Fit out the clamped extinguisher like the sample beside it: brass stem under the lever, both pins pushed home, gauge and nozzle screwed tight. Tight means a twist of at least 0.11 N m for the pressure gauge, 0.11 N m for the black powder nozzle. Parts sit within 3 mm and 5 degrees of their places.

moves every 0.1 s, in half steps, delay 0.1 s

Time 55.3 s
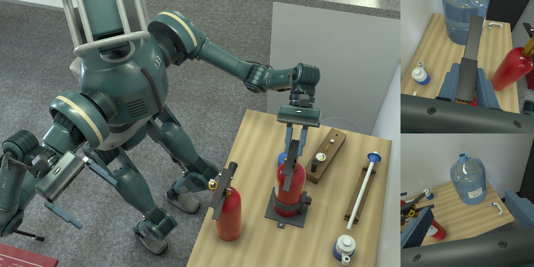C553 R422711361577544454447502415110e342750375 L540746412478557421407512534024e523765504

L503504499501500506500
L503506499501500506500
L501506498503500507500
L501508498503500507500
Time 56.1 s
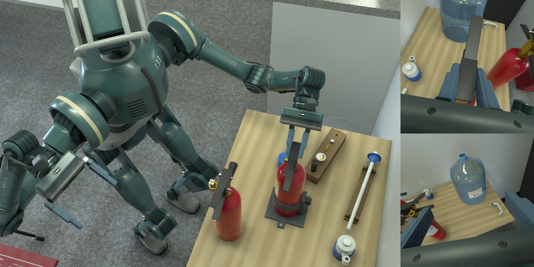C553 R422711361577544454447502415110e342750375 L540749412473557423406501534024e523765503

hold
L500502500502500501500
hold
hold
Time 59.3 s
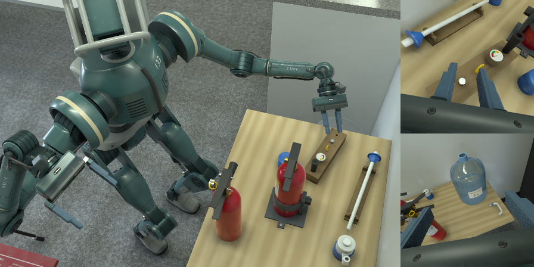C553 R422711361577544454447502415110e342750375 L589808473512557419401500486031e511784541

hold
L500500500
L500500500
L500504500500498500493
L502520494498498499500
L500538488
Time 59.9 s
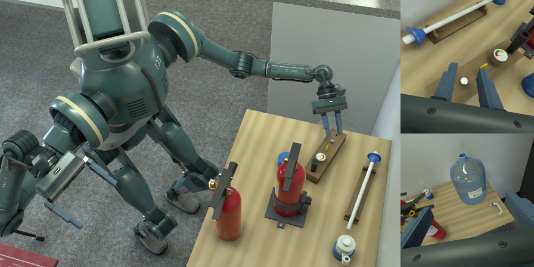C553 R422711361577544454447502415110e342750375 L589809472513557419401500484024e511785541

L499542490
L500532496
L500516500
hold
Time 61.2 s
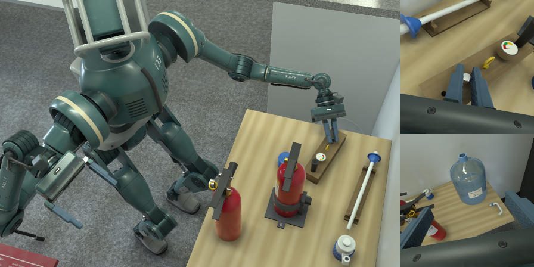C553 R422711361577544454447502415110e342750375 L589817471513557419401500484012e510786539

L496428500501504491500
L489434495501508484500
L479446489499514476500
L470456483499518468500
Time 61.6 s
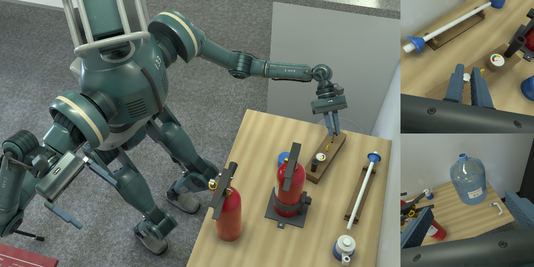C553 R422711361577544454447502415110e342750375 L587803470515556419401509488012e510785543

L462462478500520467500
L456462476500518467500
L447462471501518465500e475516513
L442460468501518465500e475516510
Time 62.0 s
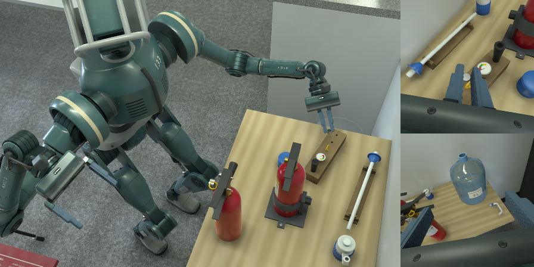C553 R422711361577544454447502415110e342750375 L579794466517552417405533501012e505788547

L437458465501518465500e476514511
L433458464501518465500e478512512
L429460462501518465500
L429462459503516466500
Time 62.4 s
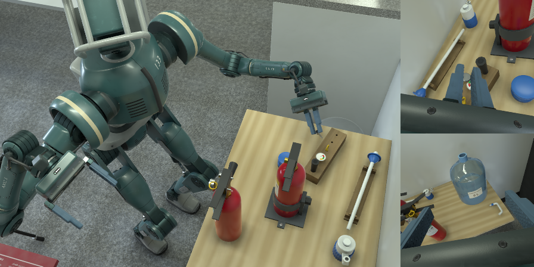C553 R422711361577544454447502415110e342750375 L565786459520548415418556513012e501790549

L428460456503516466500
L428460456502516463500
L430460457502516463500e494508491
L431462456504516464500e496508483
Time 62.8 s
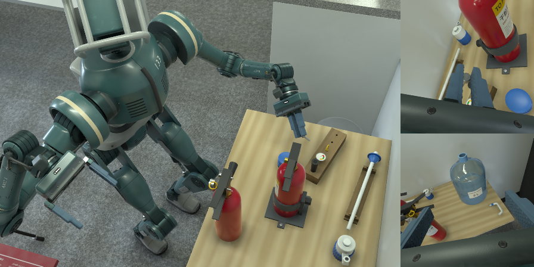C553 R422711361577544454447502415110e342750375 L550777450522545413437575522012e499792549

L435462456504514464500e503506481
L440464457502514463500e507502478
L444466457504514464500e511502476
L450466459504514464500e514498471
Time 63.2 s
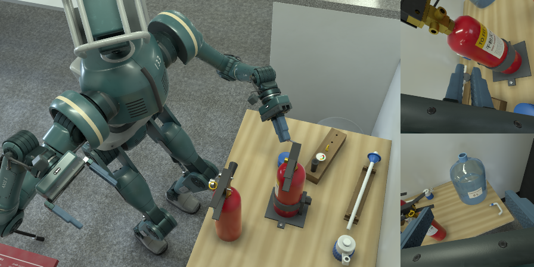C553 R422711361577544454447502415110e342750375 L537770441525541412461587529012e500792544

L458468461504514464500
L464468463505512463500
L474470467505512463500
L483474470505512466500
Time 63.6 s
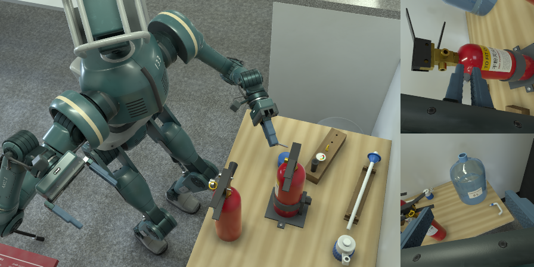C553 R422711361577544454447502415110e342750375 L528763432527537411489593535012e504791538

L493480477505510470500
L499486483503508476500
L503490488502506482500
L504492493500504488500
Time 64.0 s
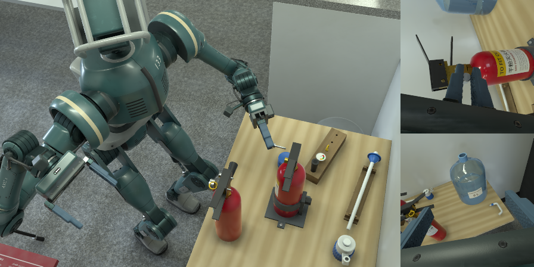C553 R422711361577544454447502415110e342750375 L527759428528534410510592538012e508788535

hold
L500500500501500498500
L500500500
hold
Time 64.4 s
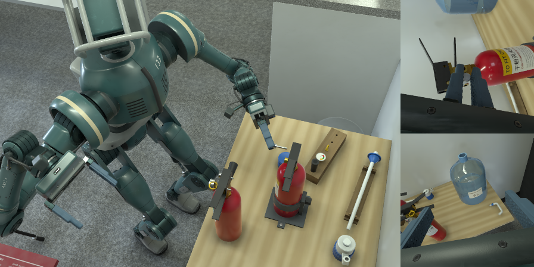C553 R422711361577544454447502415110e342750375 L527759427529533410514591538012e509788535

L499496497
L501482487
L501468477499500502500
L500470478
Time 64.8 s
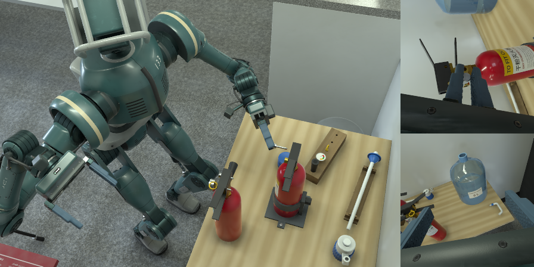C553 R422711361577544454447502415110e342750375 L527756426529533410514591538012e511786531

L501482487
L508494491
L516498494
L520500494
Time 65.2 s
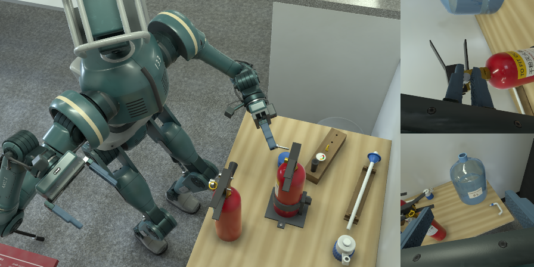C553 R422711361577544454447502415110e342750375 L528753423529533410514592538012e512785528

L520500494
L512500496
L511500498
hold
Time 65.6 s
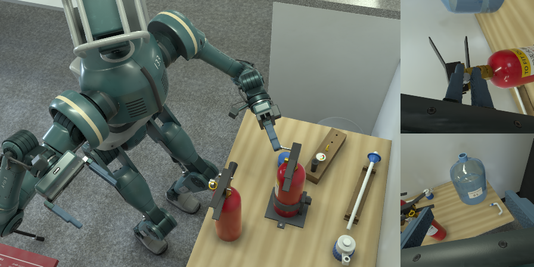C553 R422711361577544454447502415110e342750375 L530753422528533410513592538012e513784528

hold
L520500494
L531500489e504498491
L536500488e505496489
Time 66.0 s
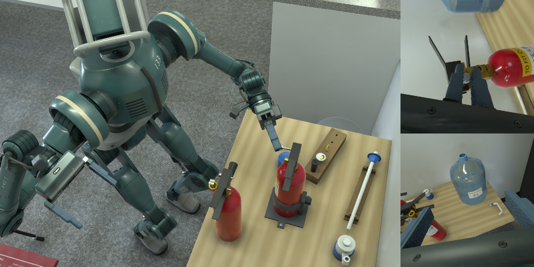C553 R422711361577544454447502415110e342750375 L532753421528533410513592538012e514784527

L534500488
L528500490
L521500492
L518500495
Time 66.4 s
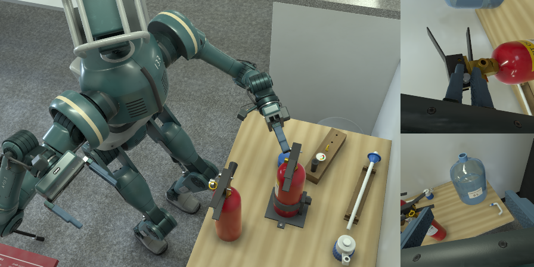C553 R422710361577544454447502415110e342750375 L537753420527533410513591538012e514783526

hold
hold
L509500497
L503500499498496499510
hold
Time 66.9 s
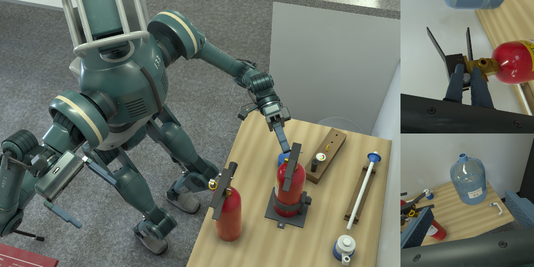C553 R422711361577544454447502415110e342750375 L537753420528533410514591538012e514783526

hold
hold
L497498505
L489488531
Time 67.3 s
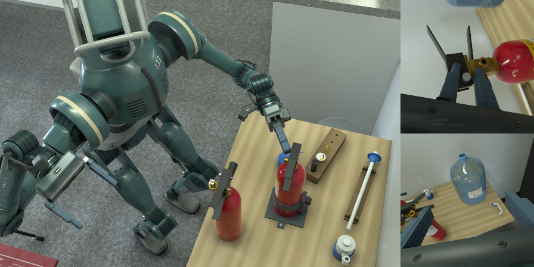C553 R422711361577544454447502415110e342750375 L537753420528533410513592538022e514783526

L484480559501500503503
L487484565499500513500
L498498556497498527500
L511510545497496534500e488506533
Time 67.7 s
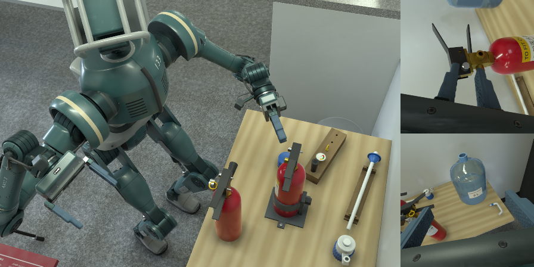C553 R422711361577544454447502415110e342750375 L535750431527534410507593537025e514782536

L521520542498496537500e485508526
L529528540500496538500
L535534539500496538500
L542538539500494538500
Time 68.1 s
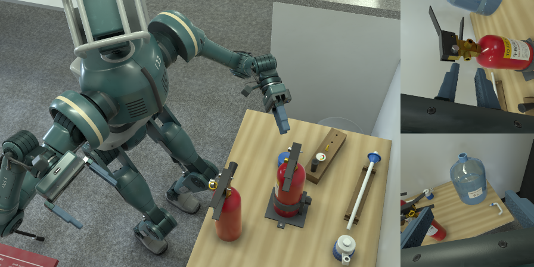C553 R422711361577544454447502415110e342750375 L539754439519539410482592536025e511784542

L547542542500494538500
L550548541500494538500
L552552541501494536500
L556556538503492535500
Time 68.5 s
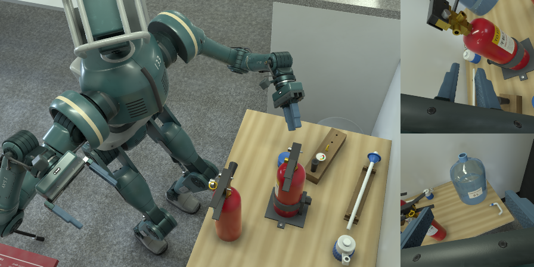C553 R422711361577544454447502415110e342750375 L549764448512543410456583534025e509784548

L557556537503492535500e499500502
L557560537505492537500e502500494
L557560534505492537500
L556560531505492537500
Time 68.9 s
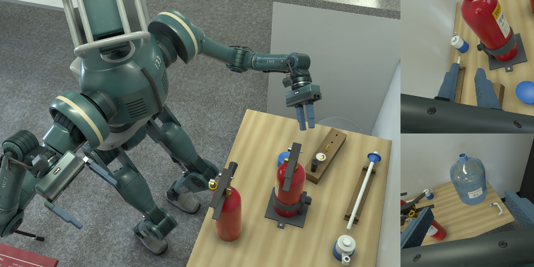C553 R422711361577544454447502415110e342750375 L563777456503548412432565533025e509784548

L553560529505492537500
L551560528506490535500
L549558524507490533500
L543558518509490534500
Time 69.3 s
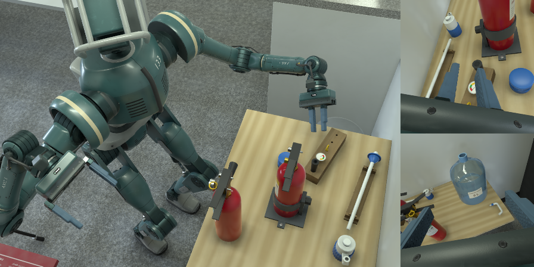C553 R422711361577544454447502415110e342750375 L573788462497551414417546531025e513781545

L538556515511490535500
L533552512511488535500
L526548507509488534500
L518542502510490533500
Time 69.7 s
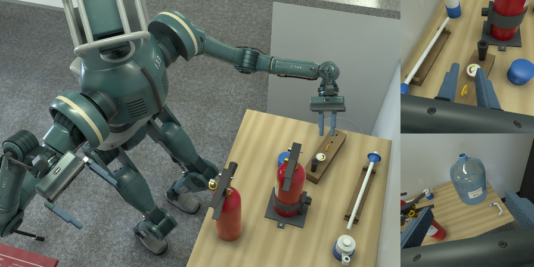C553 R422711361577544454447502415110e342750375 L580799464489555417406521526025e518777538

L509534497510490528500
L505524496509492520500
L502516497506496513500
L501506498503498507500
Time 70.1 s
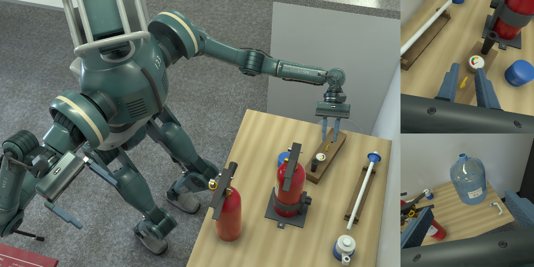C553 R422711361577544454447502415110e342750375 L582806464484557420402502522025e521775533

hold
hold
L500500500
L499504497
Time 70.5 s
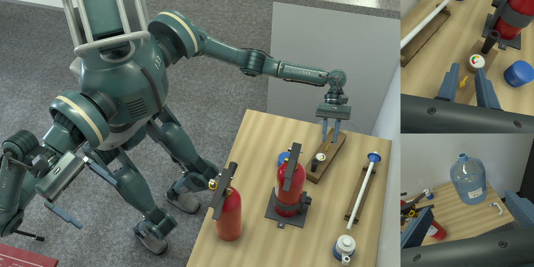C553 R422711361577544454447502415110e342750375 L582807464483557420402500521025e521775533

L498522492
L497542486498500499500
L498546489
L498536496
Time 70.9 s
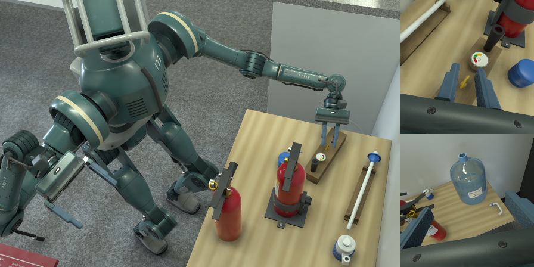C553 R422711361577544454447502415110e342750375 L582813462483557420402501521025e520776531

L500518500
hold
L500500500
L500500500500500500475
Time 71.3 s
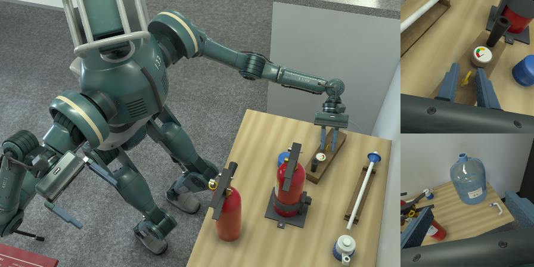C553 R422711361577544454447502415110e342750375 L582816462483557420402501521025e520776530

hold
hold
hold
hold
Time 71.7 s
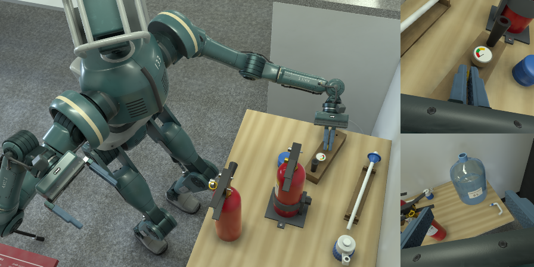C553 R422711361577544454447502415110e342750375 L582816462483557419402501521004e520776530

hold
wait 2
L500472500
L500442500e496500514
L493424500496500495500
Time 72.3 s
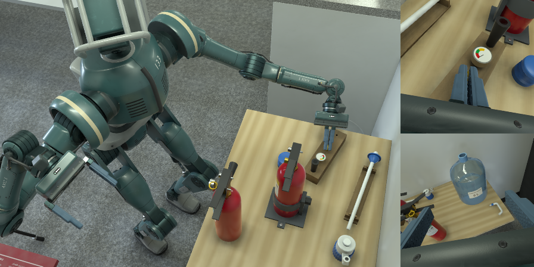C553 R422711361577544454447502415110e342750375 L582812462483557420402501521003e520776531

L483426496493502488500
L470430491487506480500
L455436485482508472500
L437438479480510468500
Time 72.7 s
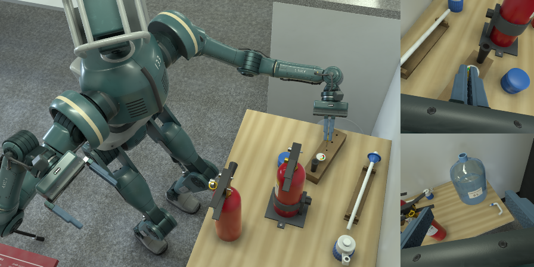C553 R422711361577544454447502415110e342750375 L576795460488552416404516523003e516780539

L425436476481508467500e453538536
L417436470482508465500e451538528
L411440464482506465500
L411442462484506466500
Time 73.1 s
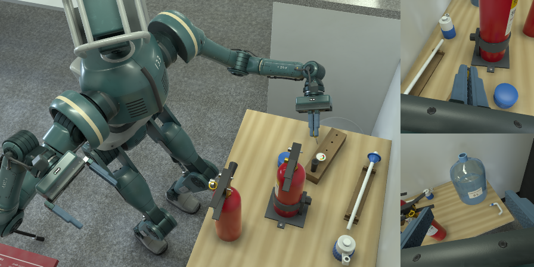C553 R422711361577544454447502415110e342750375 L561784455495544411411540524003e506787546

L410444459484506466500
L410448454484504466500
L411452450485502464500e463528491
L415458448486502463500e465528480
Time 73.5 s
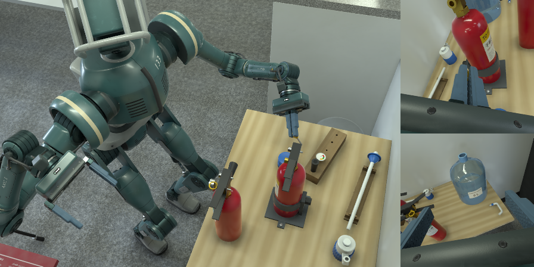C553 R422711361577544454447502415110e342750375 L540772445504533406427565520003e498793547

L420464447488502464500e470526473
L429470445488500464500
L437474446488500464500
L446478447489498462500
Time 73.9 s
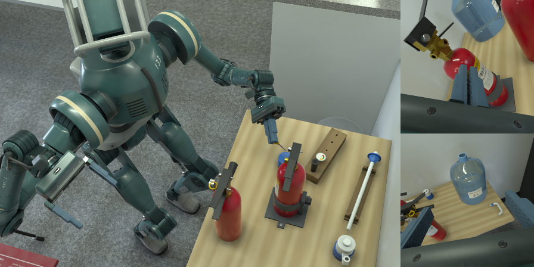C553 R422711361577544454447502415110e342750375 L525765434511522403447584513003e492798541

L455482448489498462500
L467486451490496463500
L479488455492494461500
L490490460493494462500
